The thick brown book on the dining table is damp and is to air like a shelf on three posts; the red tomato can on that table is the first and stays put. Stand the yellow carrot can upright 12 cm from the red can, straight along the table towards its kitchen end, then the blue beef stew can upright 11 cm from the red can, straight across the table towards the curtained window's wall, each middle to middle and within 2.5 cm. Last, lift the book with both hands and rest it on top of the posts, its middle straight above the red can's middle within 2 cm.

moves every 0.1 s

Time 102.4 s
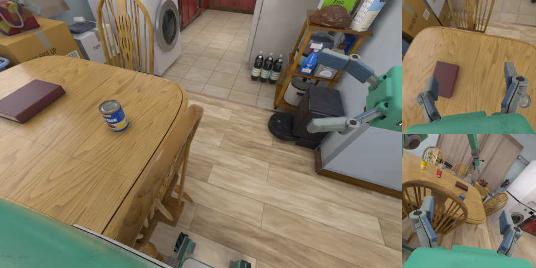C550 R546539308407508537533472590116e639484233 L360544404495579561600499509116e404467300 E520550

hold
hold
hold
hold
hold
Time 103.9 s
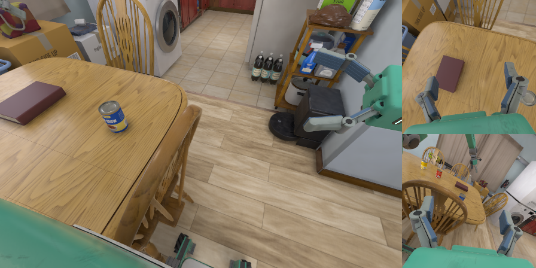C550 R544540309407507536533472590116e635484235 L347544398490579560598499518116e396468300 E520550

L456502473499491500500
L455504470499490500500
L457505469499490500500
L459508468499491500500
L460510466499491500500e489506498
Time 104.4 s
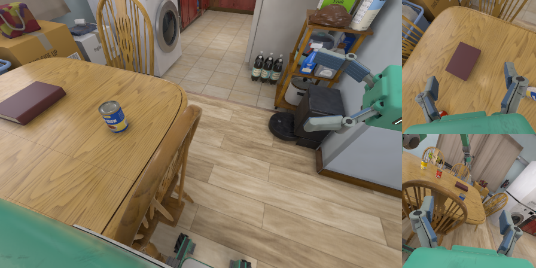C550 R544540309407507536533472590116e635484235 L324548382480581556594499534116e388469295 E520550

L460512465499490500500e493507503
L462512465499490500500e492507503
L464513464499491500500e492508504
L465515462499491500500e494510507
L467516461499491500500e495512510
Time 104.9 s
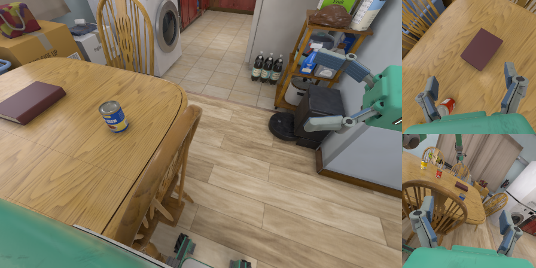C550 R544540309407507536533472590116e635484235 L303556363472582550586499550116e384473295 E520550

L469517461499491500500e493513510
L470518460499491500500e491513508
L470518459499491500500e488514506
L471518458499490500500e488516506
L473518458499491500500e488517506
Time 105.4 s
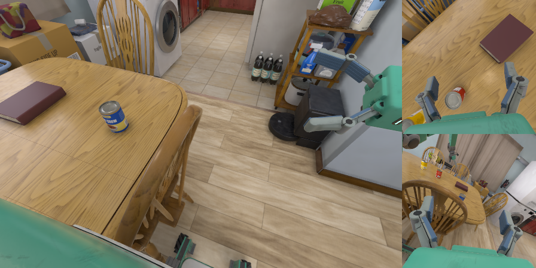C550 R544540309407507536533472590116e635484235 L287567341464583544577499564116e379479298 E520550

L475519457499491500500e487518505
L476518455499491500500e487519506
L478518454499491500500e485518501
L478518454499491500500e484519499
L480518454500491500500e484521500
